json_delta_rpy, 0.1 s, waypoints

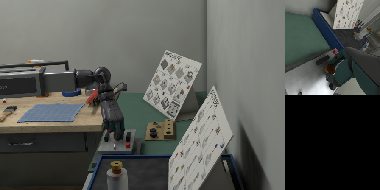R 569 -347 988, 6 10 -99, -20 -97 -11, 27, tips 15 25 122, 24 66 123, 6 67 122, -8 29 65, -17 31 56. Base. Camera -135 -1651 1573, 51 81 -28, 84 -55 -4

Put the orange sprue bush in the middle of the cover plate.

{"arm": {"position": {"x": -0.2, "y": 0.5, "z": -0.9}, "rotation": {"roll": -2.4, "pitch": 0.7, "yaw": 0.0}, "grip": 0.13, "thumb": {"thumb_x": 1.4, "thumb_y": 17.8, "thumb_z": -5.3}, "index": {"index_x": -1.9, "index_y": -10.3, "index_z": -2.3}, "middle": {"middle_x": -0.3, "middle_y": -7.8, "middle_z": -2.7}, "ring": {"ring_x": -0.3, "ring_y": -0.1, "ring_z": -1.0}, "little": {"little_x": 1.0, "little_y": 0.0, "little_z": 2.2}}, "base": {"forward": -0.1, "left": 0.0, "turn_left": 0.0}}
